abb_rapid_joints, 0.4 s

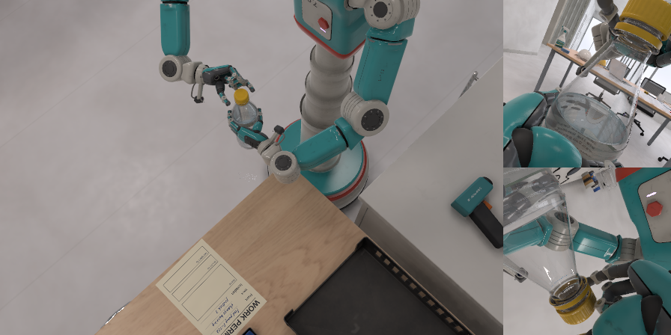R joints 92 25 -129 72 -151 -80 135, 335 22 229, 21 97 14, -98 21 0, 33, tips 10 2 82, 10 60 83, 4 29 48, -6 27 43, -14 26 39. L joints 35 23 -35 63 123 -78 -14, 320 23 138, -67 -74 -12, -74 67 -4, 52, tips 9 -7 83, 13 -72 78, 3 -67 84, -9 -70 80, -19 -73 65. Torso joints 404. Camera 651 484 1155, -22 -32 -92, -73 68 -7
T_ROB_R: MoveAbsJ [92.3,25.4,-128.5,71.9,-151.4,-80.0,135.2], vmax, fine, tool0;
T_ROB_R: g_MoveTo 33.3;
T_ROB_R: Set_thumb [9.8,1.6,82.4];
T_ROB_R: Set_index [10.4,60.5,82.8];
T_ROB_R: Set_middle [4.3,29.0,48.5];
T_ROB_R: Set_ring [-6.4,26.9,43.2];
T_ROB_R: Set_little [-14.1,26.0,39.4];
T_ROB_L: MoveAbsJ [35.3,23.4,-35.0,62.8,123.2,-77.7,-13.8], vmax, fine, tool0;
T_ROB_L: g_MoveTo 52.2;
T_ROB_L: Set_thumb [9.5,-7.2,83.2];
T_ROB_L: Set_index [13.1,-71.8,77.6];
T_ROB_L: Set_middle [2.5,-66.8,83.7];
T_ROB_L: Set_ring [-8.6,-69.9,79.8];
T_ROB_L: Set_little [-19.3,-72.7,64.9];
Set_torso [404.2];

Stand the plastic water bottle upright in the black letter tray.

T_ROB_R: MoveAbsJ [92.1,25.1,-128.5,71.0,-151.4,-80.4,135.4], vmax, fine, tool0;
T_ROB_R: g_MoveTo 33.9;
T_ROB_R: Set_thumb [10.4,1.1,82.2];
T_ROB_R: Set_index [10.3,60.9,82.9];
T_ROB_R: Set_middle [4.3,29.1,48.2];
T_ROB_R: Set_ring [-6.5,27.0,43.0];
T_ROB_R: Set_little [-14.1,26.0,39.1];
T_ROB_L: MoveAbsJ [35.8,23.1,-35.0,61.7,123.2,-78.1,-14.3], vmax, fine, tool0;
T_ROB_L: g_MoveTo 36.7;
T_ROB_L: Set_thumb [9.3,-43.4,72.1];
T_ROB_L: Set_index [14.1,-66.7,78.9];
T_ROB_L: Set_middle [3.6,-48.3,82.1];
T_ROB_L: Set_ring [-7.6,-64.0,81.2];
T_ROB_L: Set_little [-18.6,-70.0,66.6];
